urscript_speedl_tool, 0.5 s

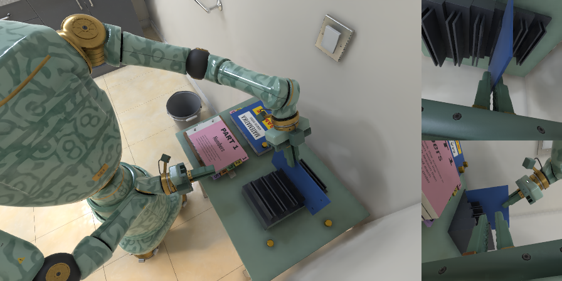R -52 631 281, 97 -3 26, -5 -100 8, 12. L 187 581 279, 25 85 -46, 88 0 47, 6. Base. Camera 750, -7 85 53, 100 8 0

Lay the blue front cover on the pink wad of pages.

speedl(in_tool([-0.003, 0.003, -0.007, -0.01, 0.05, 0.05]), a=5) # right
rq_move(226) # right
speedl(in_tool([-0.019, 0.001, -0.031, 0.00, 0.00, 0.00]), a=5) # left
rq_move(255) # left
set_base([0.000, 0.000, 0.000])
